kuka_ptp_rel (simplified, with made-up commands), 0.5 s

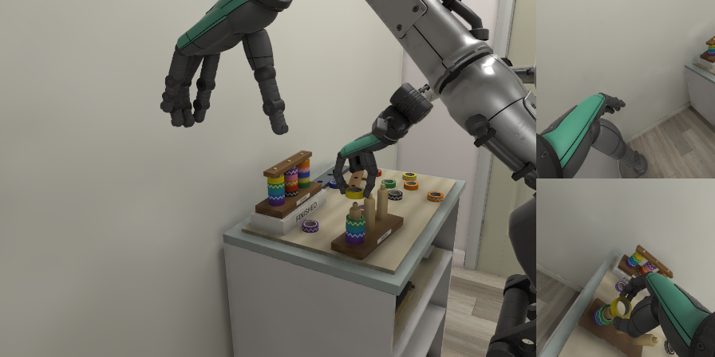R joints 87 33 -90 119 44 -89 90, 452 -22 159, 1 0 -100, 100 -6 1, 34, tips 16 20 124, 24 69 125, 7 69 125, -10 42 56, -22 42 51. L joints 13 87 34 108 89 -95 16, 405 436 422, 0 0 -100, -100 0 0, 96, tips 15 12 123, 21 -106 124, 4 -106 125, -13 -107 122, -28 -104 102. Torso joints 277. Base. Camera 105 811 532, 53 -77 -36, -83 -55 -5

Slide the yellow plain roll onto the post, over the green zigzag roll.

R: PTP_REL {A1 -4.26, A2 -0.16, A3 -3.21, A4 -1.31, A5 -5.86, A6 2.90, A7 1.66}
R: GRIP(19.3)
L: PTP_REL {A1 0.03, A2 -0.04, A3 0.04, A4 0.05, A5 -0.02, A6 -0.07, A7 0.02}
